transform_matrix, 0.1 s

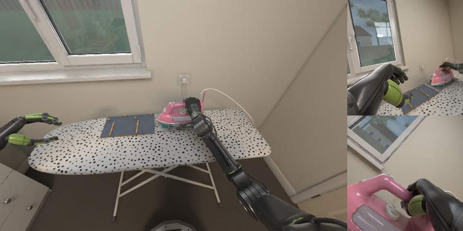R 666 -132 979, 77 6 -63, 62 9 78, 0, tips 16 44 122, 21 59 124, 4 49 125, -13 54 120, -28 62 109. L 427 373 1096, 37 -68 -63, -79 14 -60, 36, tips 15 -22 124, 21 -73 126, 4 -72 125, -13 -73 121, -28 -75 109. Base. Head -6 43. Camera 106 -6 1432, 73 -7 -68, -10 -100 0
right matrix: -0.103 0.624 0.774 0.666 0.994 0.088 0.062 -0.132 -0.029 0.776 -0.630 0.979; gripper: 0.000; thumb: 0.016 0.044 0.122; index: 0.021 0.059 0.124; middle: 0.004 0.049 0.125; ring: -0.013 0.054 0.120; little: -0.028 0.062 0.109
left matrix: -0.496 -0.785 0.370 0.427 -0.721 0.135 -0.680 0.373 0.484 -0.604 -0.633 1.096; gripper: 0.036; thumb: 0.015 -0.022 0.124; index: 0.021 -0.073 0.126; middle: 0.004 -0.072 0.125; ring: -0.013 -0.073 0.121; little: -0.028 -0.075 0.109
base: 0.000 0.000 0.000
head: -0.098 0.750

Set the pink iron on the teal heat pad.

right matrix: -0.103 0.619 0.779 0.664 0.994 0.088 0.061 -0.133 -0.031 0.780 -0.624 0.982; thumb: 0.016 0.042 0.122; index: 0.021 0.061 0.124; middle: 0.004 0.051 0.125; ring: -0.013 0.056 0.120; little: -0.028 0.064 0.109
left matrix: -0.497 -0.785 0.371 0.426 -0.721 0.136 -0.679 0.373 0.483 -0.605 -0.633 1.096; thumb: 0.015 -0.021 0.124; index: 0.021 -0.072 0.125
head: -0.100 0.750
